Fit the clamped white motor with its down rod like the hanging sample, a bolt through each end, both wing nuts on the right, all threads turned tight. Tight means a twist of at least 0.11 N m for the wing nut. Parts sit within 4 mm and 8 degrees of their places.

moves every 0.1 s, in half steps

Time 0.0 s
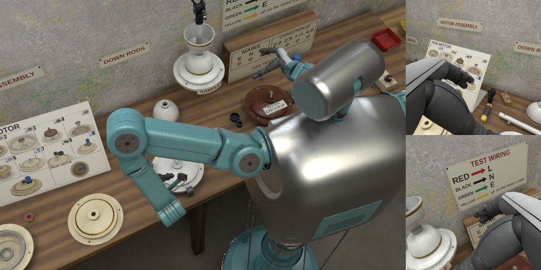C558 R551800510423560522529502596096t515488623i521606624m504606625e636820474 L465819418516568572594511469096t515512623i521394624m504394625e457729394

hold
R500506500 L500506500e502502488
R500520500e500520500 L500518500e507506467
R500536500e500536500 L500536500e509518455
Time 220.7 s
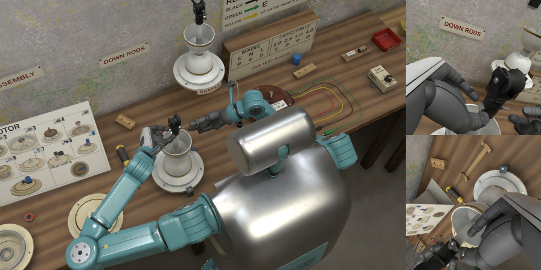C558 R494825463405497468490597521011t515528624i515565626m507543574e589856464 L475824455570551550562492422010t515471624i515435626m506456575e424813347

Li500505500
Lt501497500i501505500
Lt501497500i501505500
Lt500497500i501505500
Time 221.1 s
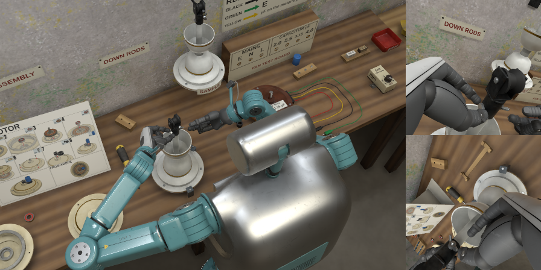C558 R494825463405497468490597521011t515528624i515565626m507543574e589856464 L475824455570551550562492422003t515467624i516441626m506456575e424813347

Lt500497500i501506500
Lt500501500i500502499
Lt501495498i501507497m500500499
Lt501489496i501511495m500500497
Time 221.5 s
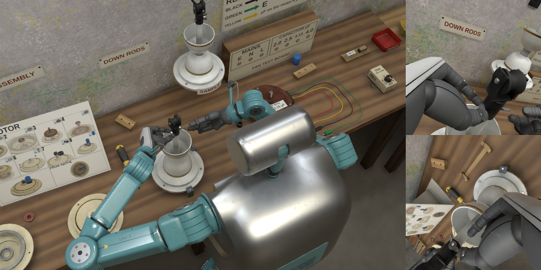C558 R494825463405497468490597521011t515528624i515565626m507543574e589856464 L475824455570551550562492422001t515467624i516444625m506456574e424813347

Lt501485495i502513495
Lm500500497
Lt502487496m500500497
Lt502490497i502510496m500500497
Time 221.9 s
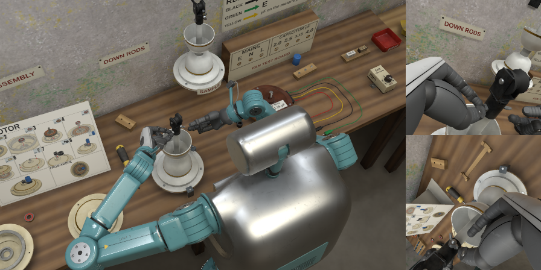C558 R494825463405497468490597521011t515528624i515565626m507543574e589856464 L475824455570551550562492422000t515460622i517450624m506456571e424813347

Lt501499500i501502499m500500497
Lt501497500i501504499m500500497
Lt500501502i499499502m500500506
Lt500500502
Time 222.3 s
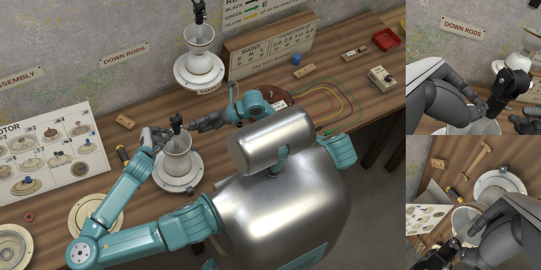C558 R494825462405497468490597521011t515528624i515565626m507543574e589856464 L475824455570551550562492422000t515462624i517448625m506457571e424812347

Lt500498501i500500501
Ri500498500 Lt500499500i500499500
R499500502507498504500t500504501i500496500 L500500500t500506500i499489500
R500500504519496507500 Li498486499
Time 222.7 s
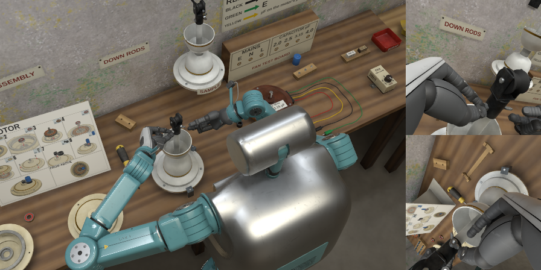C558 R494825463406497467488596524008t515529624i515563626m507543574e589856464 L475824454570551550562492422000t515464625i516444626m506456575e424812347

R499500506532492512500t501500500 L498500499
R498500508544490516500t500502500 Li499497500
R498498508551488520500 Li500502501
R498500508552488520500t500502500
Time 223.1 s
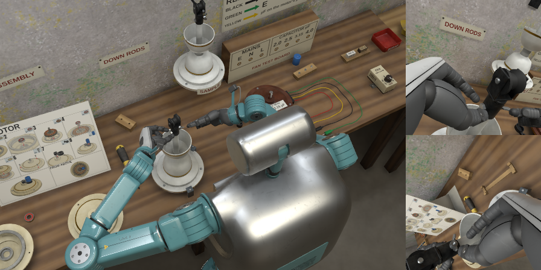C558 R494825464409498459475582552005t515532625i515561626m507543574e595856465 L475824454570551550562492422005t515467625i515437626m506456575e424812347

R498500508554490521500
R497498505553492523500
R498498504551496524500
R499500502551498524500e539508486
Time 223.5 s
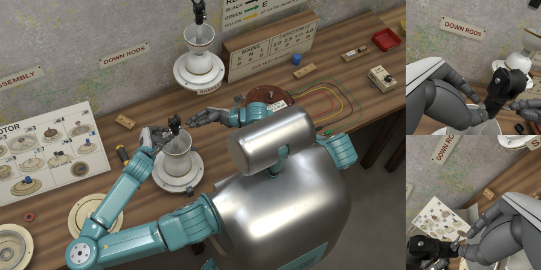C558 R494825465411500454461551576005t515532624i515561626m507543574e602858464 L475824454570551550562492422005t515467625i515439626m506456575e424812347

R502500501551500527500
R502500501551500527500
R500500500551500527500
R498500499551500527500
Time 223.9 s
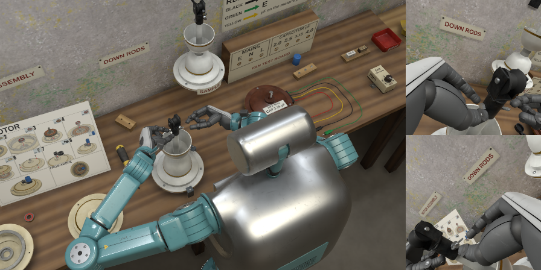C558 R494825465411501454454511588005t515532624i515561626m507543574e609860460 L475824454570551550562492422005t515467625i515439626m506456575e424812347

R500500500551500528500
R500500500551500529500
R500500500551500529500
R500498500551500527500
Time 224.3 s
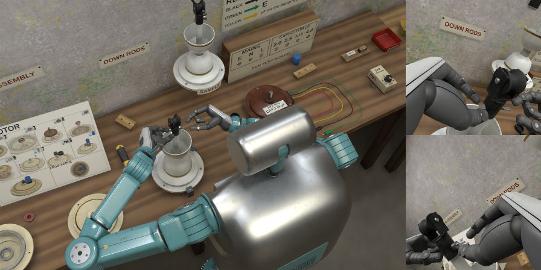C558 R494825465411500454456469584005t515532624i515561626m507543574e613860458 L475824454570551550562492422005t515467625i515439626m506456575e424812347

R500498500543500522500
R500498500532498517500
R500500500520498510500
hold
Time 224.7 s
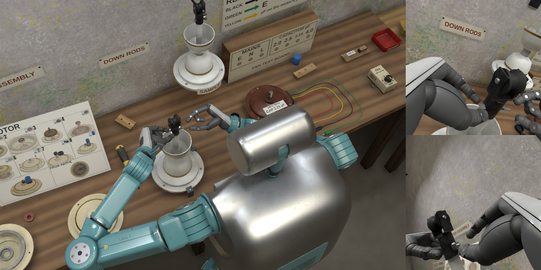C558 R494825465411501454460448575005t515532624i515561626m507543574e613859460 L475824454570551550562492422005t515467625i515439626m506456575e424812347

hold
hold
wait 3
R498498499
hold
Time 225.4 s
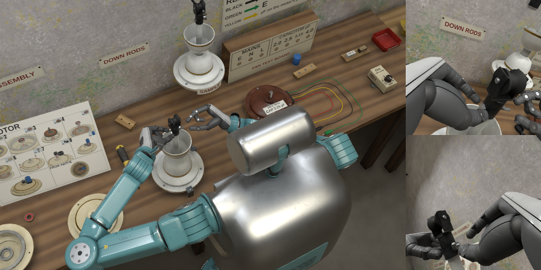C558 R494825465411501454460448575005t515532624i515561626m507543574e613859460 L475824454570551550562492422005t515467625i515439626m506456575e424812347

hold
hold
L499500502503500499500
L499500502504498497500
hold
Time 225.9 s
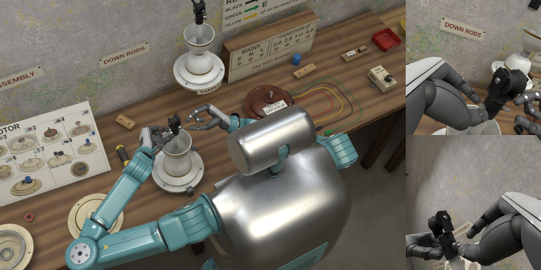C558 R493824465411501454460448575005t515532624i515561626m507543574e613859460 L475824455570550551562493422005t515468625i515439626m506456575e424812346

hold
hold
R499502502 L500502500
hold
R500502500e503490490 Le502490496
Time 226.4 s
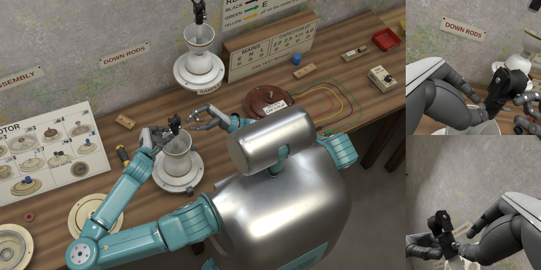C558 R493825465411501454460448575005t515532624i515561626m507543574e613859460 L475824455570549552562493422005t515468625i515439626m506456575e424812346

Re505478487 L500502500e505484494
Re505472482 Le508482493
R500504500500500500500e503470481 Le508482493
Re502468483 Le508480493
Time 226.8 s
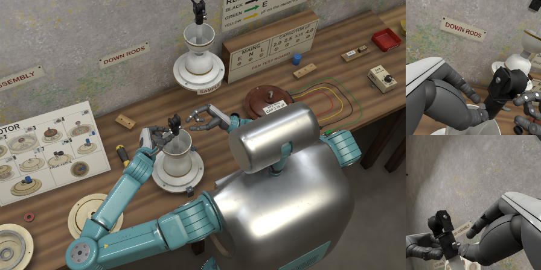C558 R493825465411501454460448575005t515532624i515561626m507543574e614854457 L475824455570549552562493422005t515468625i515439626m506456575e425808345

Re503464486 Le510480494
Re503464486 Le510480494
Re501464485 L500500500e510480494
R500500500e500468487 Le509482496
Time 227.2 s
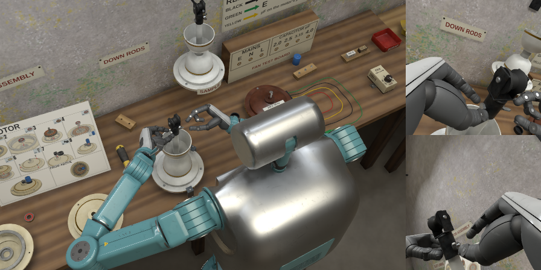C558 R493825465411500454461448575005t515532624i515561626m507543574e614846454 L475824455570549552562493422005t515468625i515439626m506456575e427804344

Re500474491 Le506484497
R500500500e499480493 L498500499e506488497
R500498500e500484496 L500498500e504492497
Re499492497
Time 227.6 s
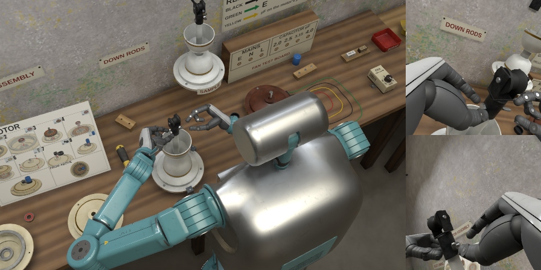C558 R494825465411500454461448575005t515532624i515561626m507543574e614841452 L475824455570549552562493422005t515468625i515439626m506456575e429801343

hold
hold
hold
L500500500509496496500
